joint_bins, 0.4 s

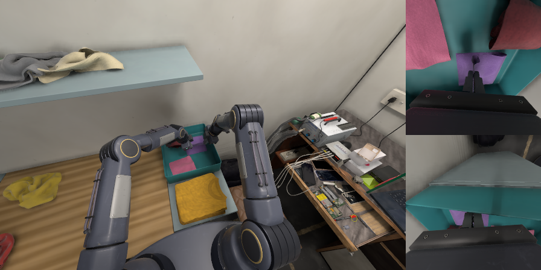R joints 0 62 -18 69 28 38 -122, 642 -211 834, 24 31 -92, -97 0 -26, 2. L joints -14 80 16 54 -33 37 125, 640 -112 836, 24 -34 -91, 97 1 26, 2. Torso joints 558. Base. Camera 51 -23 1572, 65 -19 -73, -28 -96 0

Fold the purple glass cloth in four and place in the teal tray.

129 123 130 138 128 123 125 51 127 122 125 140 127 121 133 52 128 128 128 128
